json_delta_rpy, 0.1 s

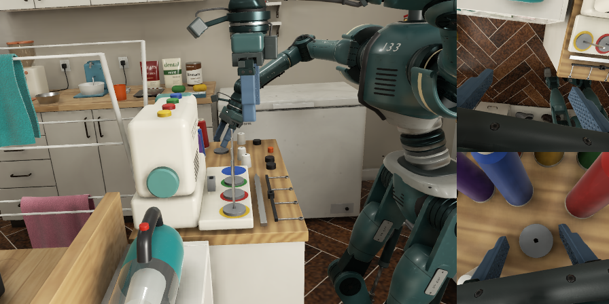R 495 -400 43, 48 11 -87, 21 -98 0, 73. L 501 306 328, 0 0 -100, -25 -97 0, 110. Base. Camera 618 960 480, -10 -94 -33, -99 13 -5

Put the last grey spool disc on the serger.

{"right": {"position": {"x": 0.1, "y": -0.2, "z": -3.0}}}
